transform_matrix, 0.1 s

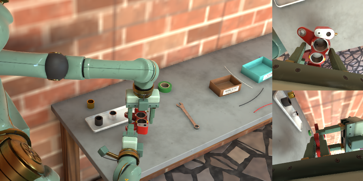R 533 29 124, 58 81 0, 0 0 100, 12. L 587 48 132, 1 1 -100, 87 -49 0, 63. Camera -76 -835 1071, 47 65 -59, 83 -55 6
right matrix: -0.814 0.002 0.581 0.533 0.581 0.000 0.814 0.029 0.002 1.000 -0.001 0.124; gripper: 0.012
left matrix: 0.489 0.872 0.009 0.587 0.872 -0.489 0.008 0.048 0.011 0.003 -1.000 0.132; gripper: 0.063

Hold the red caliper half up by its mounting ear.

right matrix: -0.814 -0.004 0.581 0.533 0.581 -0.005 0.814 0.029 0.000 1.000 0.007 0.126; gripper: 0.000
left matrix: 0.489 0.872 0.006 0.586 0.872 -0.489 0.007 0.048 0.009 0.002 -1.000 0.132; gripper: 0.066
